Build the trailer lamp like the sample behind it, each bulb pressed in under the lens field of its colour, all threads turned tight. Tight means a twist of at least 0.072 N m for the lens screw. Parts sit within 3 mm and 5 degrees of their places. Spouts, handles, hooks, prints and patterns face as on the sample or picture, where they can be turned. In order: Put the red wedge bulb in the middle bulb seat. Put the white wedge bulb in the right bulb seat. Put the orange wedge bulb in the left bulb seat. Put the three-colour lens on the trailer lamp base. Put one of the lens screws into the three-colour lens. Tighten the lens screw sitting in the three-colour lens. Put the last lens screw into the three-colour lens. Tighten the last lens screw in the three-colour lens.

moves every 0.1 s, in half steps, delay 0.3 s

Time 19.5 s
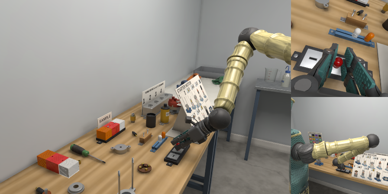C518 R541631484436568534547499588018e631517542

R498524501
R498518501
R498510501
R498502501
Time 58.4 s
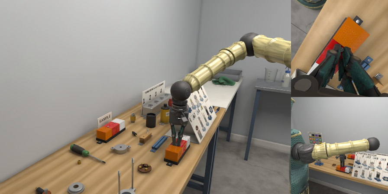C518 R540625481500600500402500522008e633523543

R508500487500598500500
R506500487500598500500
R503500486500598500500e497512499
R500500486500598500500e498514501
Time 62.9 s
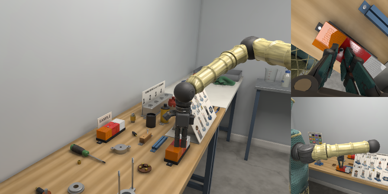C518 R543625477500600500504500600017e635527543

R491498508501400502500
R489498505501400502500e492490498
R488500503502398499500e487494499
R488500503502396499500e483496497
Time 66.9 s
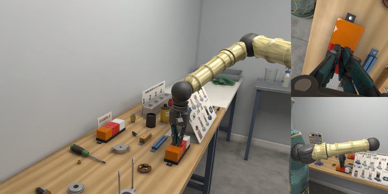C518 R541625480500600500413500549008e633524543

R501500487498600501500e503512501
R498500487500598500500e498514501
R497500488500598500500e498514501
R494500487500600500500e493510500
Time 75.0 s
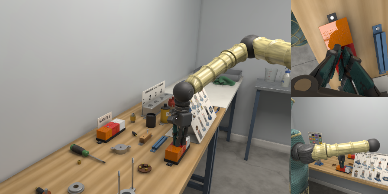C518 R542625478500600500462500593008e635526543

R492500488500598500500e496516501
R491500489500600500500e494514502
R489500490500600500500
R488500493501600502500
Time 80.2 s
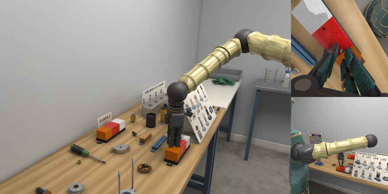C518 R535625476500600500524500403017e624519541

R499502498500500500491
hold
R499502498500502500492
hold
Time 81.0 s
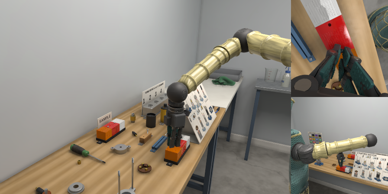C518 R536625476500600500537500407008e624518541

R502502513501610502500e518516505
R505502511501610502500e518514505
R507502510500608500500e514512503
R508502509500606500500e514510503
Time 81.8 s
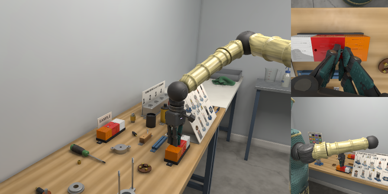C518 R537625480500600500423500436008e629521542

R511502495500604500500e511510502
R510502493499604498500e511514502
R509502492499602498500e508514502
R508500490500600500500
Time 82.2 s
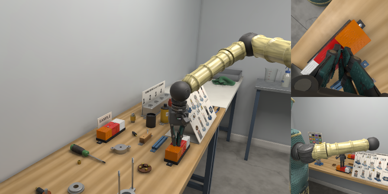C518 R539625481500600500400500507008e632523543

R507500488500600500500
R504500488500600500500
R501500487500598500500e501510502
R498500487500598500500e498514501
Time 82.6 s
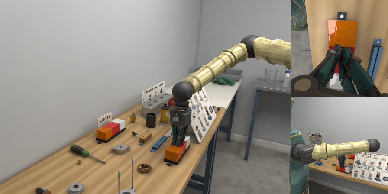C518 R542625479500600500432500574008e635526543

R496500486498600501500e494514499
R494500487498600501500e494514499
R492500488498600501500
R491500489500600500500
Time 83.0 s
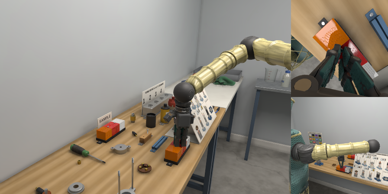C518 R543625477500600501499499600008e634527543

R489500490500600500500
R487500492498602501500
R487500494498604501500
R486500497500604500500
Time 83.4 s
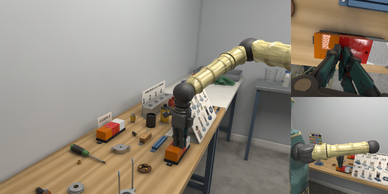C518 R542625475500600500567500574008e633529543

R486502500501604502500e499522498
R487502502501604502500e503528501
R486500504500604500500
R491500504500578500500
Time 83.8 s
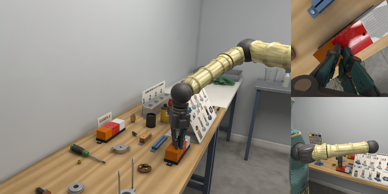C518 R539625473501600500600499506008e630530543

R494500502501538502500
hold
hold
R500502500500500500509
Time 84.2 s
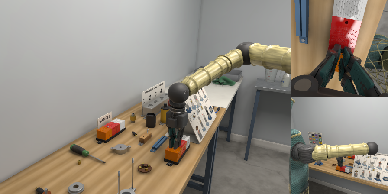C518 R537625474501600500580499440008e630534542

hold
hold
hold
R500502500500492500500
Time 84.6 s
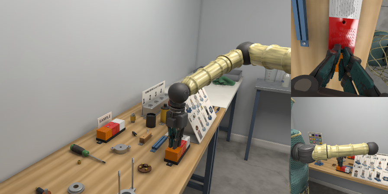C518 R537625474500600500577500436008e630534542

R505500497500456500500
R508500495500418500500e503494501
R511498495500400500500e506492501
R512498497500396500500e508492502
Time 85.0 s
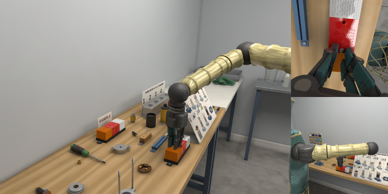C518 R537625474500600500578500438017e630534542

R513498498500396500500e508488502
R513498501500398500500e511490502
R510498505500398500500e512488504
R509498506500398500500e510490501
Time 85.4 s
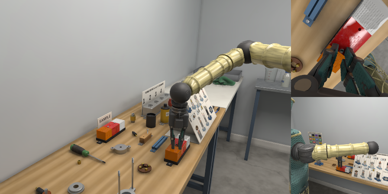C518 R539625474500600500600500501017e631532543

R507500507500400500500e511488502
R505498508500402500500e511490502
R504498509500402500500e504490499
R502500511500402500500e508490502
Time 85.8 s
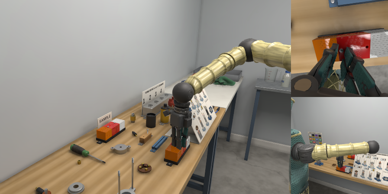C518 R541625474500600500571500570017e633530543

R500500512500402500500e502492499
R499500510502402499500e500492500
R495498510501402502500e496488498
R494500509500402500500e497490499
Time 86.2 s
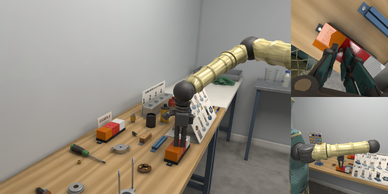C518 R542625477500600500505500600017e635527543

R493498507500400500500e497492499
R492500505500400500500e492490498
R489500505500402500500e489490498
R487498502500400500500e486492497
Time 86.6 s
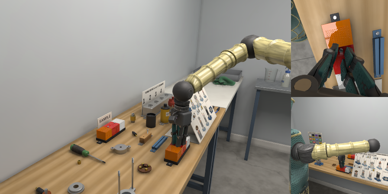C518 R541625479500600500437500577017e635525543

R487500499500398500500e486496497
R487498499501398502500e486490497
R489500498501398502500e483486497
R490500492502396499500e482490498
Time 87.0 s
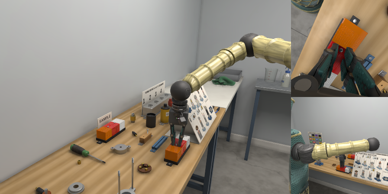C518 R539625480500600500401500513017e633524543

R491500489502396499500e481496496
R492502491500398500500e482494495
R493502490500396500500e486492497
R497500488500394500500e486490497
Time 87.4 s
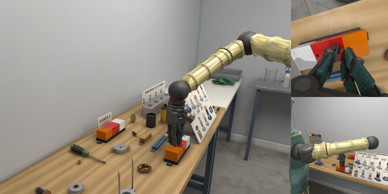C518 R537625480500600500420500440017e629521542

R498502487500392500500e485494495
R500502486500394500500e488494496
R501502490500430500500
R501502497500472500500
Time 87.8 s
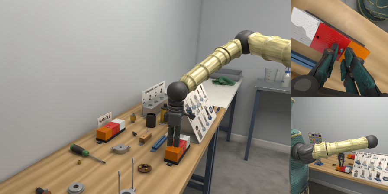C518 R535625478500600500485500401017e626520541

hold
hold
R502502499500500500490
hold
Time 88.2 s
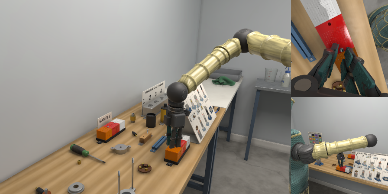C518 R535625476500600500537500407017e624519541

hold
hold
R500502500500504500500
R498502504500538500500
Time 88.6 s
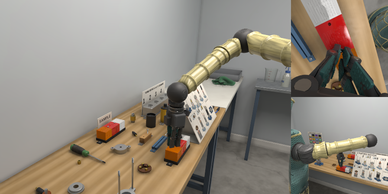C518 R536625476500600500538500407008e624519541

R498502508500580500500
R500502512500602500500e512510504
R503502512500608500500e515512505
R505502511500608500500e518512505
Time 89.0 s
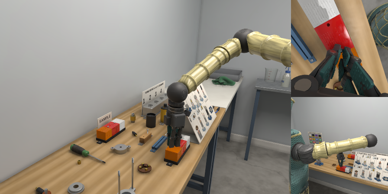C518 R535625476500600500527500404008e624519541

R507502510500606500500e517516503
R510502508500606500500e517510503
R510502505500606500500e517508503
R511502502500604500500e517510503
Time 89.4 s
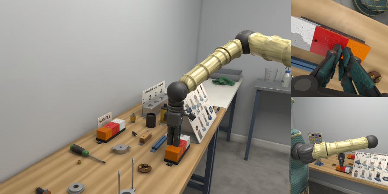C518 R536625479500600500452500412008e627521542

R512502500500604500500e514510503
R512502500500604500500e510514501
R511502495499604498500e511514502
R510502493499602498500e508510502
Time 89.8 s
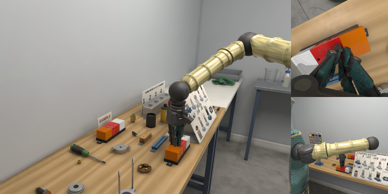C518 R538625480500600500404500471008e631523542

R509502492500600500500e508512502
R508502490500600500500
R507502488500600500500
R504500488500600500500
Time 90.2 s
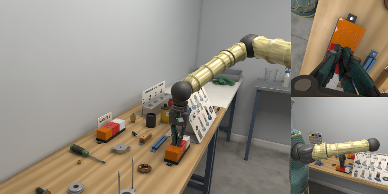C518 R541625480500600500411500545008e634525543

R501500487500600500500e497512499
R498500487500600500500e498514501
R496502486498600501500e494514499
R494502487498600501500e494514499
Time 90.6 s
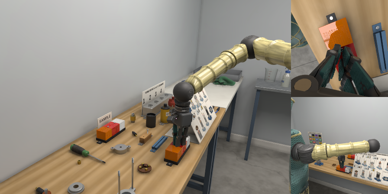C518 R542625478500600500465500594008e635526543

R492500488500600500500e493512500
R491500489500600500500e488510500
R489500490500600500500e491510497
R488500493498602501500
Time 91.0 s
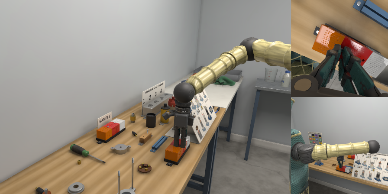C518 R542625476500600500537500593008e634529543

R487502494499604503500
R486502497501604502500e492512498
R486502500500602500500e494518499
R487502502500602500500
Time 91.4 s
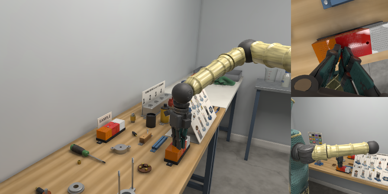C518 R540625474500600500591500542008e632531543

R487502506501604502500
R491502504501576502500
R497502502500534500500
hold
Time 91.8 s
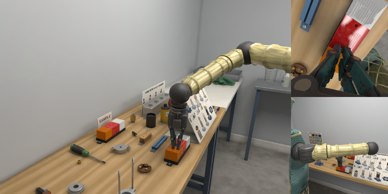C518 R538625474501600500594499467008e630534543

hold
R500502500501500502509
hold
hold
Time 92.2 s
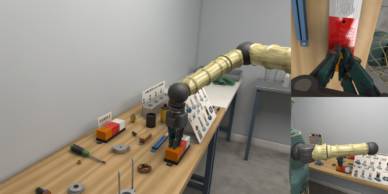C518 R537625474500600500577500436008e630534542

hold
R501502497500488500500
R505500497500452500500e503498501
R508500495500416500500
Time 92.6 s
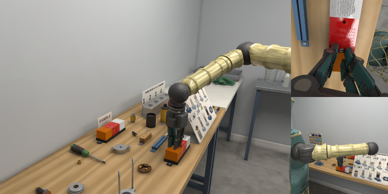C518 R537625474500600500577500436017e630534542

R511498495500398500500e506492501
R511498498500396500500e508494502
R513498501500396500500e511490502
R513498501500398500500e511490502
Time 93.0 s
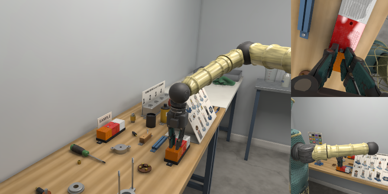C518 R538625474500600500594500465017e630533543

R512498504500398500500
R509498506500400500500
R507500507500400500500
R505500508500402500500e511492502
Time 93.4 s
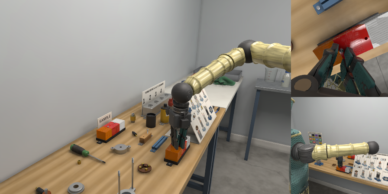C518 R540625474500600500591500541017e632531543

R504498509500402500500e507496500
R502498511500402500500e504492499
R499498513500402500500e502492499
R498500511500402500500
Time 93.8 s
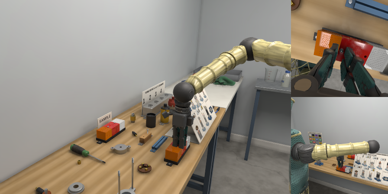C518 R542625476500600500539500592017e634529543

R497500509500402500500
R494500509501400502500
R490500507501400502500e494494499
R490500507502402499500e493494500
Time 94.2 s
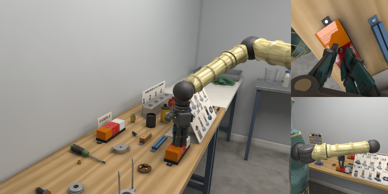C518 R542625478500600499467501594017e635527543

R491500504502402499500e486492497
R488498500500400500500e486490497
R487498499500398500500e486494497
R487498499500398500500e486494497
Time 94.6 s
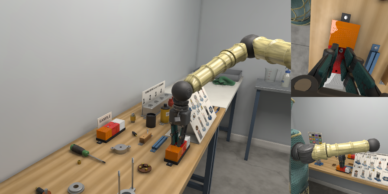C518 R540625480500600500412500547017e634525543

R488500496500398500500
R490500492500396500500
R492500491500396500500e483492497
R493500490500398500500e486496497
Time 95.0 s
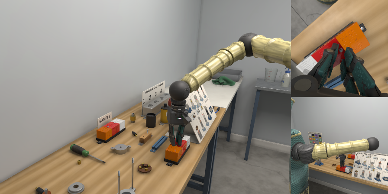C518 R538625480500600500404500473017e631523543

R495502489500396500500e486496497
R497504488501392502500
R498502487501392502500
R498502487500398500500e489492498
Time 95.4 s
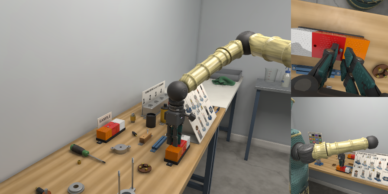C518 R536625479500600500450500413017e627521542

R499502491500432500500
hold
R500502500500496500500
hold
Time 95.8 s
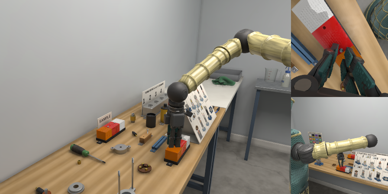C518 R535625476500600500527500404017e624519541

R500502500500502500491
hold
R502502499500500500494
hold
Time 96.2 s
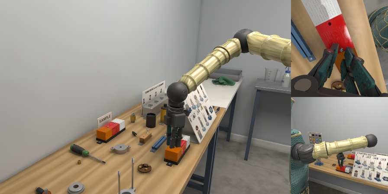C518 R535625476500600500538500407017e624519541

R500502500500506500500
R501502504500542500500
R499502510500582500500
R500502512500604500500e512510504
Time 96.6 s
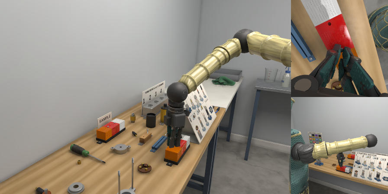C518 R535625476500600500538500407008e624519541

R503502512500610500500e518516505
R507502510500608500500e514514503
R508502509500606500500e517514503
R510502508500604500500e517510503
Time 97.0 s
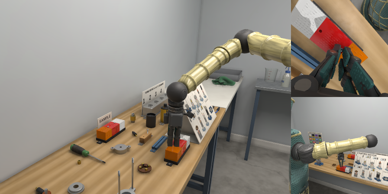C518 R535625477500600500488500401008e625520541

R512502504500604500500e517510503
R511502502500604500500e514508503
R512502500499604498500e514512503
R512502497499606498500e514512503
